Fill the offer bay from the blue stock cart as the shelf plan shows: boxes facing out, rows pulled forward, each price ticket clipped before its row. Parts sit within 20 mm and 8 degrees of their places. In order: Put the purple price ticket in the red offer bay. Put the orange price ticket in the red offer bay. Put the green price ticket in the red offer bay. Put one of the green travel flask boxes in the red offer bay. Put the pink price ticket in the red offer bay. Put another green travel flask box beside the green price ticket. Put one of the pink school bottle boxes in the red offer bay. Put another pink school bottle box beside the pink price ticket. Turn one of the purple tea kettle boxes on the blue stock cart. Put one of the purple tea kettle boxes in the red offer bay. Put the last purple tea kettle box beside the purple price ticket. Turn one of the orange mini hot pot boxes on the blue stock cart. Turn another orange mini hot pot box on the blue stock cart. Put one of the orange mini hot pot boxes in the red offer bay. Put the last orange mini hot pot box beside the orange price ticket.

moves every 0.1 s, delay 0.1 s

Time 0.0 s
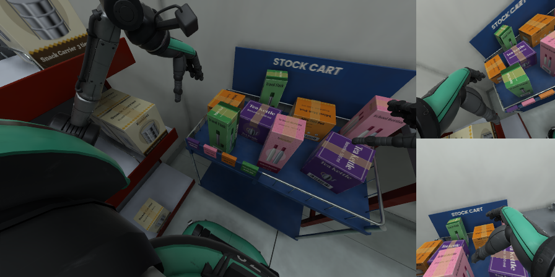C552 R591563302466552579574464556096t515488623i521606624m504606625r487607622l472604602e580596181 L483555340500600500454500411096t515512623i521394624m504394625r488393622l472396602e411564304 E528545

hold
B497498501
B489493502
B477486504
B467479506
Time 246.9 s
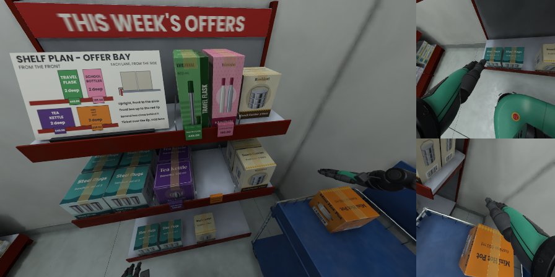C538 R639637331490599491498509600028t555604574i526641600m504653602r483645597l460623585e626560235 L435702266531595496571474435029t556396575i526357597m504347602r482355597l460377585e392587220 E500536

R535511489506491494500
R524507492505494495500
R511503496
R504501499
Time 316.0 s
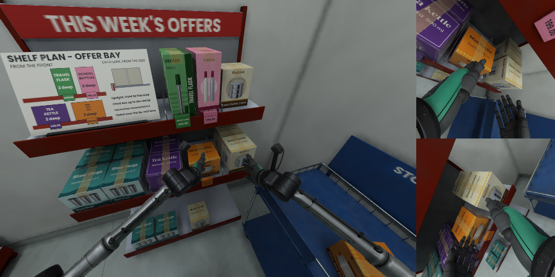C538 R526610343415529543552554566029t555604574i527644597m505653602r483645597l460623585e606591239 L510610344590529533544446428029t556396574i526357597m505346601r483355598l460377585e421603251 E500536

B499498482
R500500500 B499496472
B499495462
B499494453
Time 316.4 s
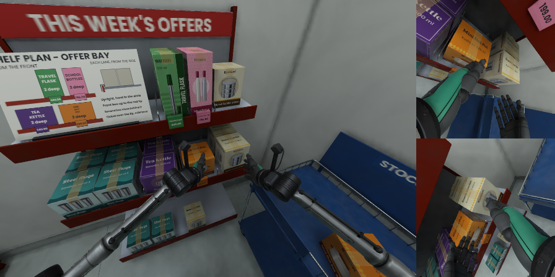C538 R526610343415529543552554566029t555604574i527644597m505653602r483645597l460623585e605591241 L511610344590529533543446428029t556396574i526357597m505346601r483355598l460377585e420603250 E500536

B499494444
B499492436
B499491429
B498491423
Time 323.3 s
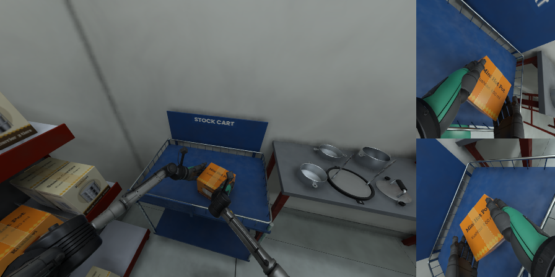C538 R510647353452536580579557522031t555604574i527645594m504655600r482647595l460625582e559610240 L503646358592535481505442418030t555396574i527355595m504345600r482355596l460377585e425593272 E500536

R494497502r500493508l500495507 Li501506507r500503503l500500498
R494497502i499495506m500494507l501494507 Li501506507r500502503l500499496
Ri499494507 Li501506507l500498496
Ri499494507m500494506l501494506 Ll500498495
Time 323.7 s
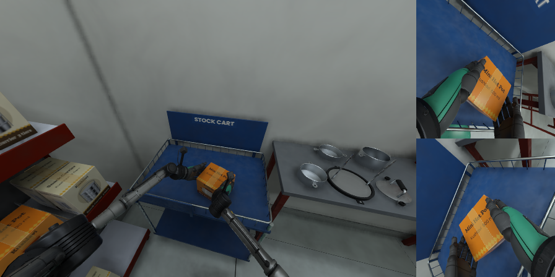C538 R510647353452536580579557522029t555604574i527643596m504653603r482644598l460622586e559610240 L502646358592535481505442418031t555396574i527355595m505345601r482354596l460376583e425593272 E500536

Rl501496504 Li501508508r500505505l500498495
Rm500496504 Lm499506506r500505506l500501502
R493496503 L508498494r500505506l500503505
R493488503i500496504m500497503l501498502 L508491494m499507507r500505506
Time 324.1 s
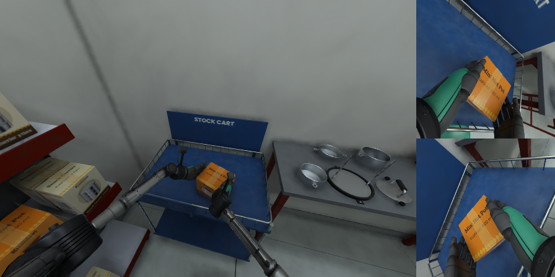C538 R510647353453536580579557521028t555604574i526642598m504652604r482643599l460621587e559610240 L502646358592535481505442418030t555396574i527355595m505345600r482354596l460374580e425593272 E500536

R493480503r500496503 L508483493i500508509r500506506
R493472504m500497503e505499503 L507476493i500508509r500506506l500501501
R494470503503496503500r501496503l501498502e508499504 L508474493499502497500m499507507r500506506l501501502
R495466504503492503500m501497503e514498505 L508470492499498497500
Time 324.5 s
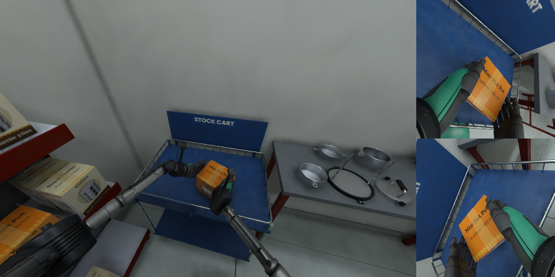C538 R510640353452536580579557521029t555604574i526643597m503653603r481644598l460622586e559610239 L502640358592535482506442418029t555396574i527356596m504346601r482355597l460377583e422592272 E500536

R497464504503487502500r501497503l502498502e521497506 L508467490498493497500m500507508r500506507l501501502
R498463503503482502500i501495505e529495508 L508466487498488498500i501508508m500506507l500502502
R498465500502479503500r502497504e534492509 L509469484498485497500m500507507r501505506
R497466496502478503500e537490508 L509470479498484497500m500506506l500501502
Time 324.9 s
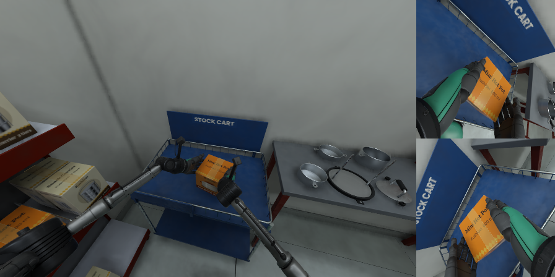C538 R511628352441536572575557533029t555604574i526643597m504653602r482644597l460623585e567609241 L502627357593536496519443420028t556396574i527357597m504347603r482356598l460378585e415590269 E500536

R496466491502477503500 L508470475499484496500l500501502
R494468485502477503500i501495506 L507471470499484496500i500507506r500504504l500500501
R493468481502477503500m501497504 L507471466499484496500m499505505l500498498e498514475
R492469475502477503500 L506470462499484496500r500503503e501514475
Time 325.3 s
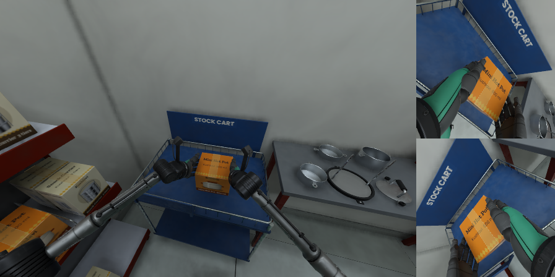C538 R511617347424536554563558551029t555604574i527643597m504653602r482645597l460623584e581605244 L502617349591535521539443428028t556396574i527357597m505348603r482356599l460378586e410593260 E500536

R492470471502477503500i501496505l501496505 L506471460500484496500i500508508e505515474
R492471468501477503500i501496504 L507471459500483496500m500505505e511516475
R493471469501478503500i501497504 L507472460500484496500
R495474476501481503500m500498502 L509475468500487496500r501502502
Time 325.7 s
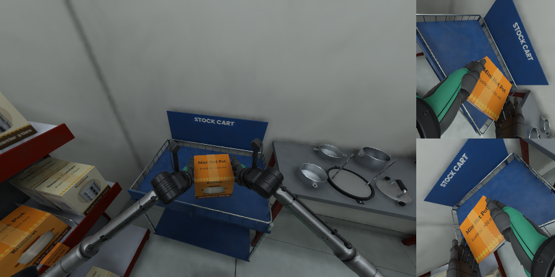C538 R510606336412535532547558566029t555604574i527643598m505653603r483644598l460623585e595598244 L501606335582535544557443441028t556396574i527357597m504348603r482356599l460376585e412599250 E500536

R496479484501484503500 L510480479500490497500
R495487492i500493507 L509488490501495497500m499505506
R494494496500494503500i500497503
Rm501499501l501496505 Li500507508m499504505
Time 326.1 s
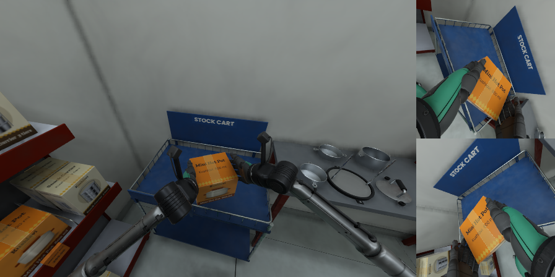C538 R510600330408535518537558573028t555604574i527642599m504652603r483644598l460623585e603592245 L502600328575535556565443449028t556396574i527357597m504347603r483356598l460376585e418604246 E500536

Ri500497501 Lr500502502
Ri500496503
Ri501497502l502495505 L506498499i500507508m499504504r500502502 B500500502
Rl502495506 Li500507507 B499502509
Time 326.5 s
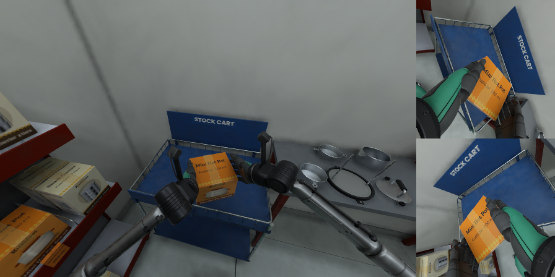C538 R510600330408535518536558573028t555604574i527642597m505653603r482644598l459623585e603592245 L502600328575534556564443449029t556396574i527356597m505346602r483355598l460376585e419604246 E500536

Ri500498502m500499501l502495505 B498504520
R493497497r500497503l502497504 Li500508508 B498507531
Ri500499502l503494506 B497509542
Rl502496504 B496511552
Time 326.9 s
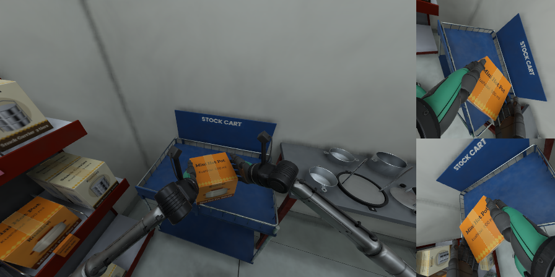C538 R510600330408535517536558573029t555604574i527643597m504653602r482645597l460623585e604592244 L502600328575534556564443449029t556396574i527356597m504346602r483355597l460376585e419604247 E500536

Rl503494506 Lm499505505 B494512562
Ri500497504m501499501r501497504l502496504 B494514569
B493515576
Rr502497504 B493516581
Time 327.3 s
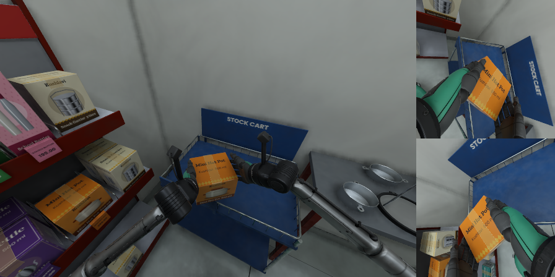C538 R510600330408535517536558573029t555604574i526644597m504653602r482645597l460623585e604592242 L502600328575534556564443449029t556396574i527356597m504347602r483355597l460376585e420604248 E500536

Ri501497503 B493517585
Rr502498503 B493518587
Rr502498502 Lr499502503 B492518588
Rr502496504l502495505 B492517587
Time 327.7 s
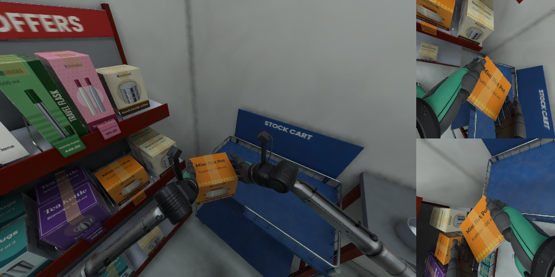C538 R510600330408535517536558573029t555604574i527643597m505653602r482645597l460623584e605592242 L502600328575534556564443449029t556396574i527356597m504347602r483355597l460376585e420604248 E500536

Rr501493507 B493517584
Rr501497503l502495505 B493516579
Rr501498501l502495505 Lm499505506r500501502 B493515573
Rm499501499r501499500 B494513567
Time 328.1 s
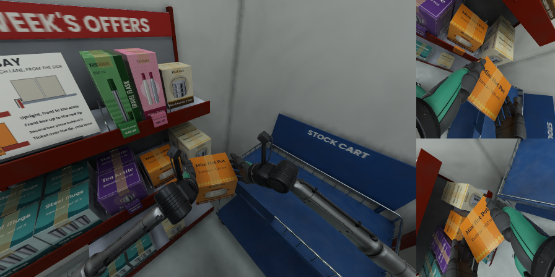C538 R511600330408535517536558573028t555604574i527642598m505652603r482644599l461621586e605592242 L502600328575534556564443449029t556396574i527356596m504347601r482355597l460376584e420604248 E500536

Ri501499501r501499500 B496512559
Rr501499500l501496505 Lr500503503l499499499 B496510549
Rr501499499 Lr500502502 B497508539
Li500508508r500503503 B498506528
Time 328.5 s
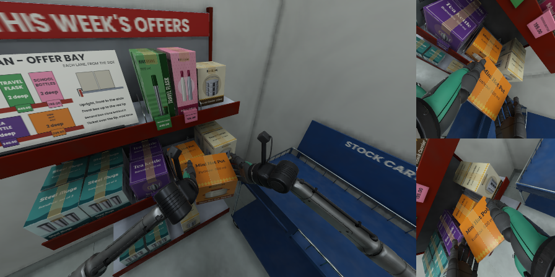C538 R511600330408535517536558573029t555604574i527643597m504653602r482644598l461622586e604592244 L502600328575534556564443449029t555396574i527357597m504347602r482355598l460376584e419604247 E500536

Rr502495503l501497504 Lr500501501 B499504517
Rr501497501
Rr501500499
Rm501499501r500501498l502494507 Lm499503504
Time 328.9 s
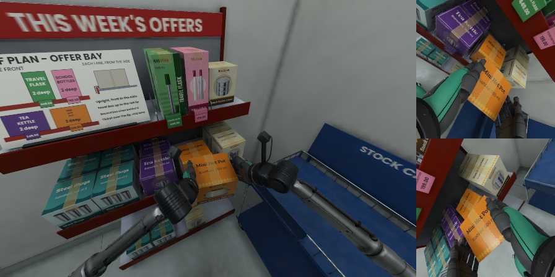C538 R510600330408535517536558573030t555604574i527644596m504654601r483644596l460624584e604592245 L502600328575534556564443449028t555396574i527358598m504347603r482356599l459375583e419604246 E500536

Rm501499502r500498503l502493507 Li500506506r500501499
Lm499503503r500501499
Ri501497504m501498502r499499503 Li500506506r500501499
Rm500497503l502495505 Li500506505r500500498
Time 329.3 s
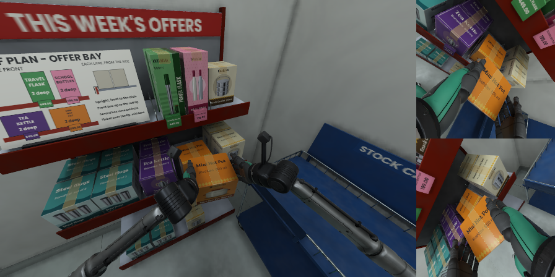C538 R510600330408535517536558573030t555604574i527644596m504654601r483645596l460623585e603592245 L502600328575534556564443449028t555396574i527358598m504347603r482356599l459375583e418604246 E500536

Rr500499503 Li500505505r499499497
Rm500498502r500499502 Lm500502502r499498496
Ri501497503r500498503 Li500506506m500502501r499497494
Rr500498502l502495506 Li500505505m500502501r500497493
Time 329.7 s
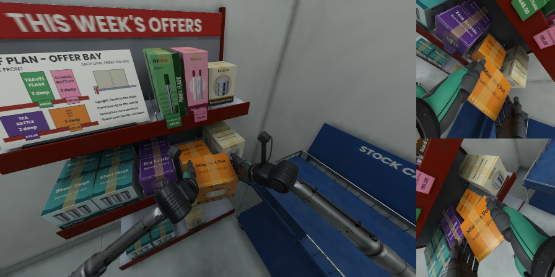C538 R510600330408535517536558573030t555604574i527644596m504654601r482646597l460623584e603592245 L502600328575535556564443449028t555396574i527358598m504348604r482356598l459375583e418604246 E500536

R492498496500497504500 L507499500500503497500m500502501r500496492
R490497496500497505500i501496504 L510499500501504496500m500502501r500498496
R488502501500494504500r500497503l502494506 L509504503500501495500m500503502r500502503
R486509507499490503500i501495506 L506511507499496495500m499503502r500502504
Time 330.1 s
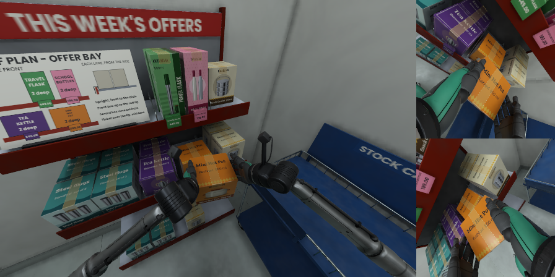C538 R510600330407534517535559573031t555604574i527645595m504655600r482646595l460624584e603592245 L503600329576534556563442448030t556396574i527356595m505345600r482352592l459375583e419604246 E500536

R483515513498486502500m500496504r500496505l502493507 L502517512498493494500i499506507m499502500r500502504e515508491
R481516518497485501500 L500518516499492494500m499501500l501501501e520510487
R480513520497487501500i502494506m501496505r500496505 L498515520499493494500m499501499e517507491
R479508520498491502500i502494506m501496505r500496505l502493508 L497510522500496495500i500509510m500504503r501504505
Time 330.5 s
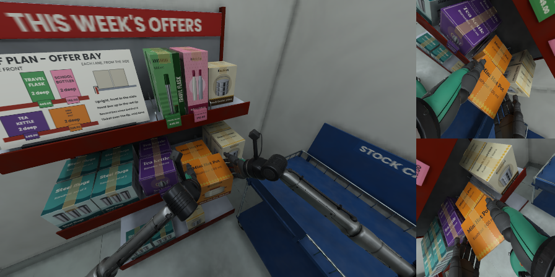C538 R507607337407536502525560576030t555604574i526644596m504654601r482646596l460623584e601591252 L500607334569533564568439459033t555396574i527353592m504343597r482351593l460374581e424607243 E500536

R479504519499494503500 L496505523500499496500i500510511m500506505r501505506l501504504
R479501518r500496504 L496501523i500510512m500505505r501506507l501504505
R480499517r500496504 L497498524i499511512m500504505r501506507l501504505
R480499517 L497498524i499511512m500504505l500503504
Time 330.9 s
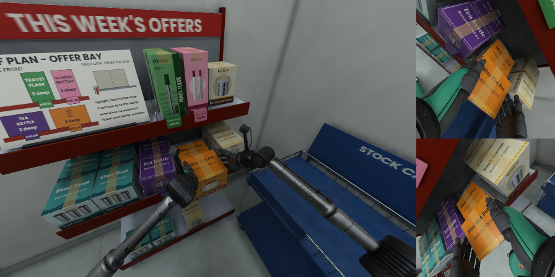C538 R503609346407537498522560577029t555604574i527643597m505654602r482645597l460623585e594592261 L496610343566534567569438463032t555396574i527353593m504345597r482353594l460375583e427607244 E500536

R479499517m500496504l503493507 L497498524i499512513m500504506r501506507l500504505e496496513
R478499518 L497498524i499513513r501506507l501505505e496495514
R478499518i500495505r500496505 L497498525i499513514m500504506e497495513
R478499518 L497498525i499513513r501506507e498495512
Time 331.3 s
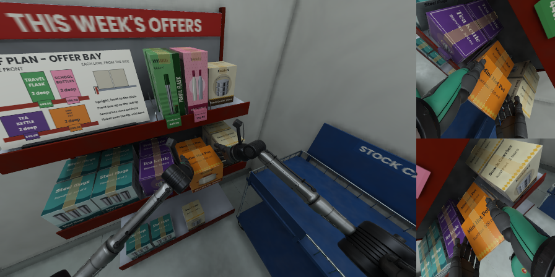C538 R499609355407538498523560576029t555604574i527643597m504653602r482645597l460623585e587591268 L491610352566534567569438464030t555396574i527355595m504346600r482354596l460377585e425605249 E500536

R478498517r500495505 L498497525i499513513m500504505r501506506l501504505e498495512
R477498517499497504500i500495506r500496504 L498498524m500503504l500503504
R477498517m500496505 L498497524m500504505
R476499516r500495505 L498498524i499513512
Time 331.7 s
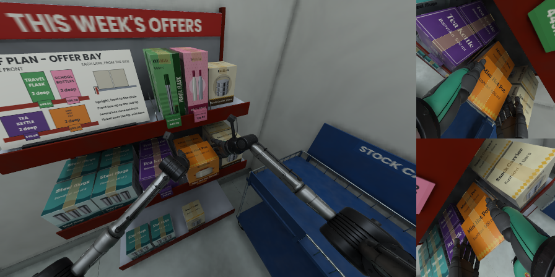C538 R495610364407538498523560576029t555604574i527643597m504653602r482645597l460623585e580589274 L487611361566534567570438464029t555396574i527356596m504347601r482356598l460378586e425603254 E500536

R477499517i500495505 L499497525
R477499517 L499498524
R478498515m501496505l502493508 L500497522l501502502
R478498512 L501497519m501503504e499494512
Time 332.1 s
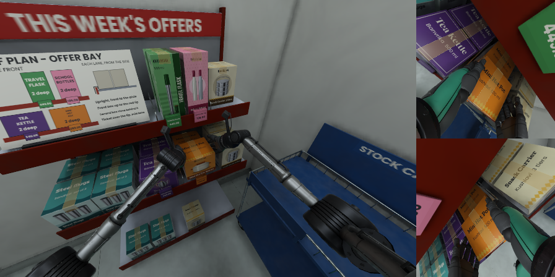C538 R491610373407538498523560576029t555604574i527643597m504654602r482645597l460623585e572586280 L482611370565534567569438464029t555396574i527357597m504347602r482356598l460378586e425601259 E500536

R481497505m501497504 L505496513r502504505
R485497499m501494506r501495506l503494507
Rm501493507l503493507 L510496502
Rl503492508 Lm500504504
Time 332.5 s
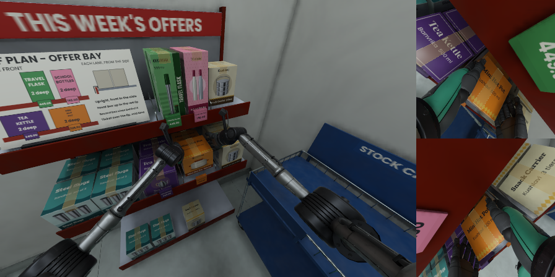C538 R489610377408538498523560576029t555604574i527643597m504654602r482645597l460623585e568584284 L480611374565534567570438464029t555396574i527357597m505346602r483355598l460378586e425600262 E500536

Rm501497503 Lr501504504l500502502
R487500494i500496505m500497503l503494506 L511500501
R487506494 L511506501m500503503
R487513494498497504500 L511513501
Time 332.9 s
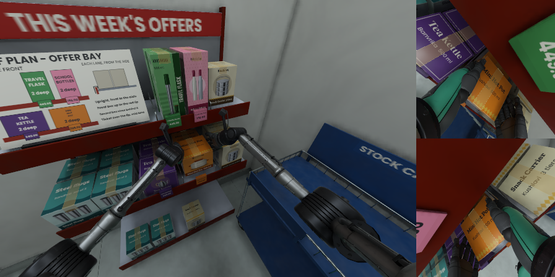C538 R489611377408538498523560576029t555604574i527643597m505653602r482645598l460622586e568584284 L480611374565534568570438464029t556396574i527357597m505347602r483355598l460378585e425600262 E500536

R487515494i500496505r501495505 L511515501501504495500i498512512
R487514494498497503500i500497504 L510514501
R487511494 L510510501i498512512
R487509494498497504500i500496505 L510508501
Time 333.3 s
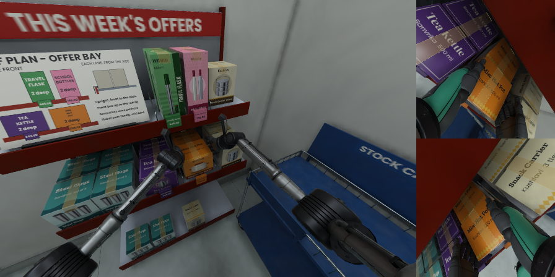C538 R489617377408539498524561576030t555604574i527644597m504654602r482645597l460623585e566585283 L480618374566534567569437465029t555396574i527356597m504346602r483355597l460378585e425601260 E500536

R487508495i500496504 L510507501
R487506495498497504500i500496505l502494506 L510506501501503495500
R487503494i500496504 Lr500504504
Ri500497503m500496504 Li496511511
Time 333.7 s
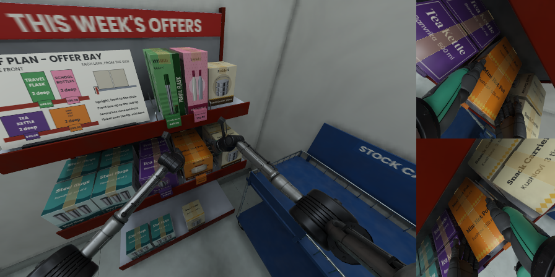C538 R488621378408539498524561576030t555604574i527645596m505654601r483645597l460623585e564585283 L480620374566534567569437465029t555396574i529357598m505347602r484355598l461377585e426601260 E500536

Ri500496504 L509502502501504495500
Ri500495505 Li495511510
Ri500494506r500495506 L509502501i495510509m498503503r498504504
R490499496m499495505 L507502500l499501502
R493499498i500494507m499495506r500494506 L504502498i495510509r498504504
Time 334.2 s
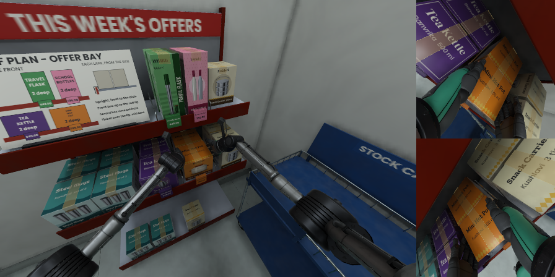C538 R488621378408539498525561576030t555604574i527645595m505654601r483645597l460623585e564585283 L480621374565535567570438464028t555396574i528358598m505347602r484356598l461378586e426601260 E500536

R495499499m499495506r500495505 L501502497r498504504l499501501
R497498499i499494506m499495505l502495506 L499501496i495508508r498503504l499500500e490498496
R499498499i499495505m499497503l502495505 L497501496i495508507l500499499
R502499500i499496504l502497504 L496501496i496507506r498501502
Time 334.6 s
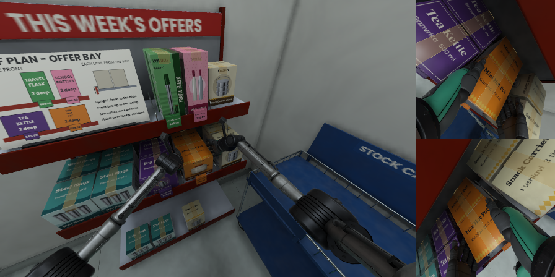C538 R490621378408538498523561575027t555604574i527642599m505651604r483643600l461620588e565585283 L479621373567533566568437463026t555396574i526360600m504349604r482358600l460379588e424601258 E500536

R501499500i500498502m500498502l502497503 L497501497i497506505r499501501l500498497
Ri500499501m500499501r500499500 Li498503503m500499499r499499499l500498497
Ri500501500m500503497r500502498l500499501 Lr501497497
Ri500501499r500504496 Li499501502m500497497r501497496l500499498
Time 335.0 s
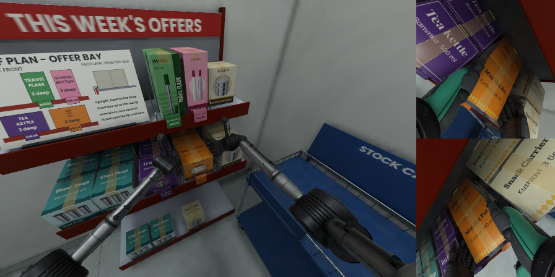C538 R491621379407537496521562575025t555604574i527639601m504649606r482641602l462618591e564584284 L478621373568532566566436462025t555396574i525362602m504350606r481358601l460378587e422601257 E500536

Rm500504496l500499500 Li499501501m499497497l500498497
Ri500501498l500499500 Li499502502m499496496r501498497
Rl500500499 Li500501500m499497496r500497497
R499497497l499501498 L500499497i500501501r500497497
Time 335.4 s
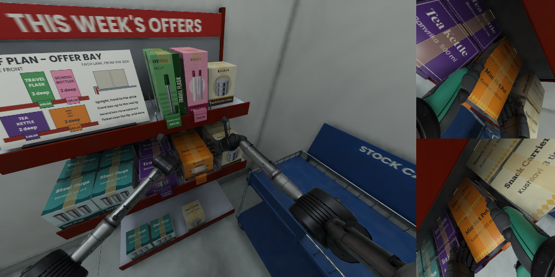C538 R491621379407536496521562575028t555604574i527641599m504653602r482644598l461619589e564584284 L478621372569531565566435462027t555396574i525360601m504348603r482358601l460378587e422601257 E500536

R502491492i500501499 L502492492i501500500m499498497r500498497
R505484486l499501499 L504485485i501500500r500498498
R508479480i500501499e525505490 L507479479i501499499
R512479474e530505487 L511479474i501498498r500499498
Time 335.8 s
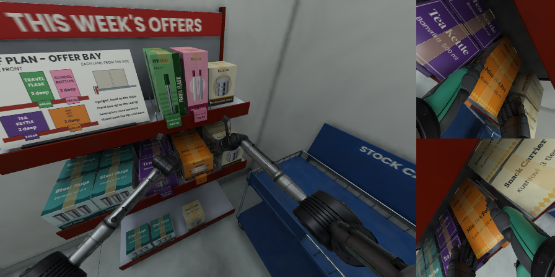C538 R491618376407536495520563575029t555604574i527643597m504654602r482644598l461621586e568586282 L479618370569531565565435462028t555396574i525360600m504346601r482356599l460378587e422601256 E500536

R516481467l500502499 L515481466i501497497m501500500r500498498
R520485461 L519483461m501501501e499506483
R521486458l500501499 L521485457m501501502r500499498e500507482
R521488456l500500499 L521487456r500498498e501507481
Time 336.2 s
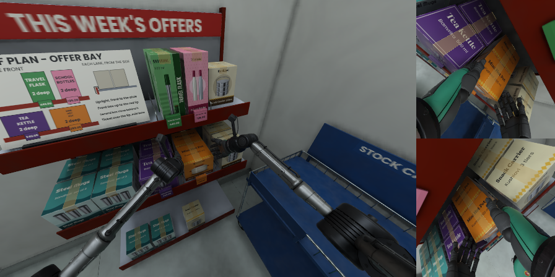C538 R497610364407536496521562575029t555604574i527643597m504654602r482644598l460623585e581589275 L485611357569531565566435462029t556396574i527357598m504346600r482355598l460378587e421603250 E500536

R521490455l500501498 L521490455e504507480
R522492455l500502498 L521491456r500498497e505506479
R521494457 L521493457r500498498
R518495462 L519494462e514508475
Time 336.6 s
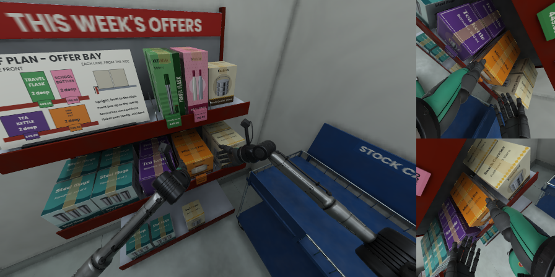C538 R505606346407536496521562575029t555604574i527643597m504654602r482644598l461622586e595590262 L493607340569531565566435462029t555396574i527357597m504346602r483355598l460378587e422606243 E500536

R514497471l499501498 L514496471r500499498e516509476
R509498482 L509497481r500498498
R505499492
Rl500501499 Lr500499498
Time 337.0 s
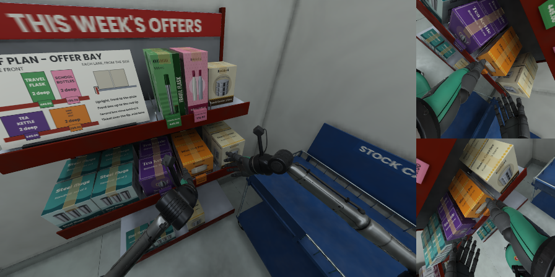C538 R511604334407536495521563575029t555604574i527643597m504654602r482644598l460623586e604588253 L499605328569531565566435462029t555396574i527357597m504346602r483356599l460378587e427609234 E500536

Lr500498498
L500500500
Rl500502498
hold
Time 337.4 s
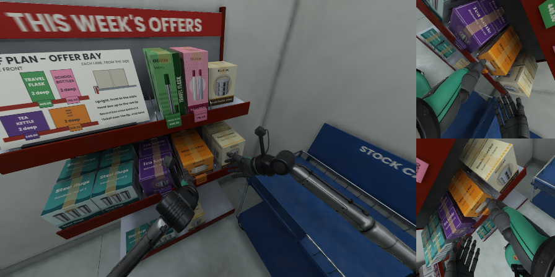C538 R512604333407536495520563575029t555604574i527643597m504654602r482644598l460623585e605587252 L499605327569531565565435462029t555396574i527357597m505346602r483355598l460378587e427609234 E500536

hold
L500500499r499499498
hold
hold
Lr500499498
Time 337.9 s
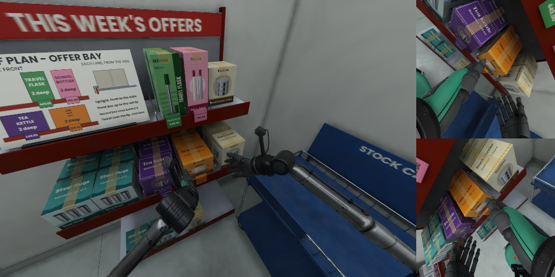C538 R512604333407536495520563575029t555604574i527643597m504654602r482644598l460624584e605587252 L499605326569531565565435462029t555396574i527357597m505346602r482356599l460378587e427609233 E500536

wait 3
Lr500497497
hold
Lr500497497
Lr500498497
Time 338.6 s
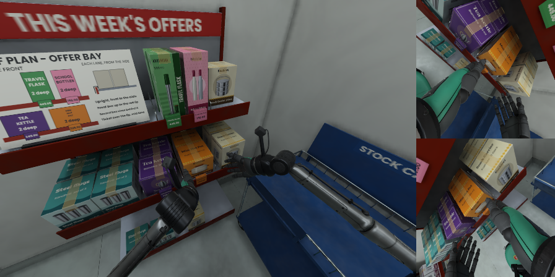C538 R512604333407536495520563575029t555604574i527643597m504654602r482644598l460624584e605587252 L499605326569531565565435462029t555396574i527357597m504346602r482355598l460378586e427609233 E500536

Ll500499498
Ll499498497
Lr500499498l499498498
Lr500499498
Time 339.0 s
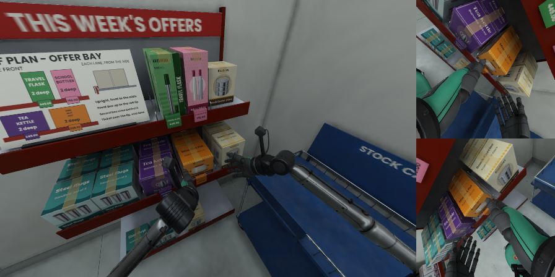C538 R512604333407536495520563575029t555604574i527643597m504654602r482644598l460624584e605587252 L499605327569531565565435462029t555396574i527357597m505346602r483356599l461378587e427609233 E500536

Lr500498497
Lr500497497l500499498
Ll500500499
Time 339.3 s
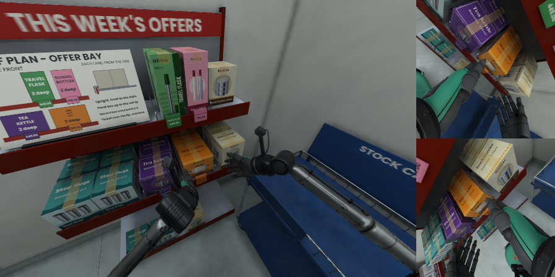C538 R512604333407536495520563575029t555604574i527643597m504654602r482644598l460624584e605587252 L499605327569531565565435462029t555396574i527357597m504346602r483358601l460376585e427609233 E500536

Ll500501501
Lr499498497
Lr500499499
Lr500501500
hold
Lr500501501
done
